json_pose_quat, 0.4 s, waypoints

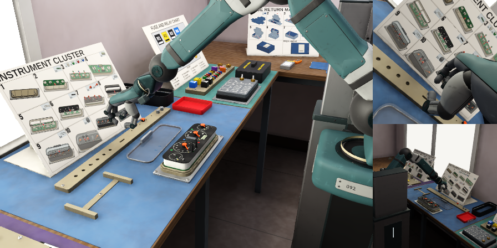R 92 -649 76, 0 -13 -99, 3 -99 13, 11, tips 18 29 106, 17 65 108, 6 43 74. Base. Camera 832 -96 514, -82 -38 -43, -42 91 -1
{"arm": {"position": [0.092, -0.649, 0.076], "rotation": [0.066, 0.998, 0.014, 0.000], "gripper": 0.011, "thumb": [0.018, 0.029, 0.106], "index": [0.017, 0.065, 0.108], "middle": [0.006, 0.043, 0.074]}, "base": [0.000, 0.000, 0.000]}

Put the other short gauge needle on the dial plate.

{"arm": {"position": [0.096, -0.686, 0.038], "rotation": [0.072, 0.997, 0.018, -0.002], "thumb": [0.018, 0.029, 0.107], "index": [0.017, 0.066, 0.108], "middle": [0.006, 0.044, 0.074]}}
